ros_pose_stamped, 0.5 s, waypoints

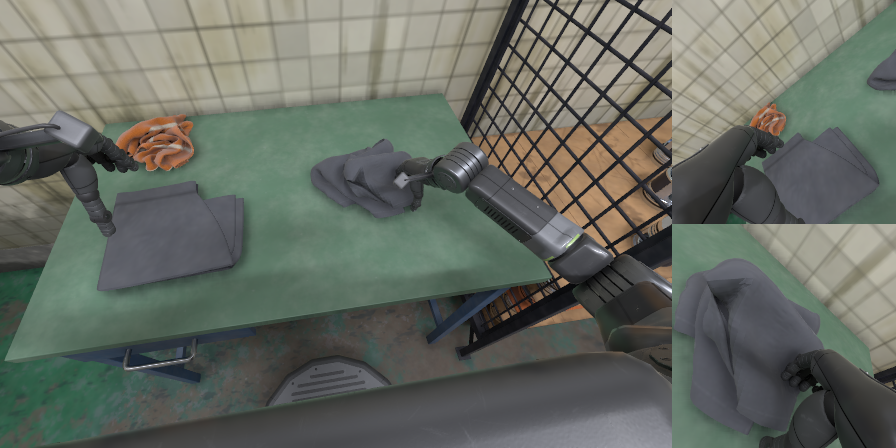R 507 -260 845, 1 0 -100, 99 12 1, 70, tips 15 4 124, 21 89 125, 4 89 125, -12 90 122, -27 89 109. L 379 261 1094, 0 0 -100, -100 0 0, 96, tips 15 12 123, 21 -106 124, 4 -106 125, -13 -107 122, -28 -104 102. Base. Head -9 56. Camera 65 -10 1424, 54 -8 -84, -15 -99 0
right_pose: {position: {x: 0.5071, y: -0.2605, z: 0.8453}, orientation: {x: 0.665, y: 0.747, z: 0.005, w: 0.003}}
right_gripper: {position: 0.0700}
right_thumb: {thumb_x: 0.0150, thumb_y: 0.0042, thumb_z: 0.1241}
right_index: {index_x: 0.0213, index_y: 0.0893, index_z: 0.1248}
right_middle: {middle_x: 0.0041, middle_y: 0.0891, middle_z: 0.1254}
right_ring: {ring_x: -0.0124, ring_y: 0.0899, ring_z: 0.1217}
right_little: {little_x: -0.0271, little_y: 0.0893, little_z: 0.1091}
left_pose: {position: {x: 0.3788, y: 0.2612, z: 1.0936}, orientation: {x: 0.707, y: -0.707, z: 0.000, w: 0.000}}
left_gripper: {position: 0.0960}
left_thumb: {thumb_x: 0.0151, thumb_y: 0.0120, thumb_z: 0.1231}
left_index: {index_x: 0.0211, index_y: -0.1057, index_z: 0.1242}
left_middle: {middle_x: 0.0040, middle_y: -0.1062, middle_z: 0.1253}
left_ring: {ring_x: -0.0125, ring_y: -0.1069, ring_z: 0.1215}
left_little: {little_x: -0.0281, little_y: -0.1044, little_z: 0.1022}
base: {forward: 0.0000, left: 0.0000, turn_left: 0.000}
head: {pan: -0.149, tilt: 0.978}

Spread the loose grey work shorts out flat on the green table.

right_pose: {position: {x: 0.5065, y: -0.2607, z: 0.8455}, orientation: {x: 0.665, y: 0.747, z: 0.003, w: 0.000}}
right_gripper: {position: 0.0702}
right_thumb: {thumb_x: 0.0152, thumb_y: 0.0047, thumb_z: 0.1241}
right_index: {index_x: 0.0210, index_y: 0.0893, index_z: 0.1258}
right_middle: {middle_x: 0.0041, middle_y: 0.0890, middle_z: 0.1253}
right_ring: {ring_x: -0.0125, ring_y: 0.0897, ring_z: 0.1217}
right_little: {little_x: -0.0272, little_y: 0.0911, little_z: 0.1081}
left_pose: {position: {x: 0.3793, y: 0.2610, z: 1.0935}, orientation: {x: 0.707, y: -0.707, z: 0.000, w: 0.000}}
base: {forward: 0.0000, left: 0.0002, turn_left: 0.000}
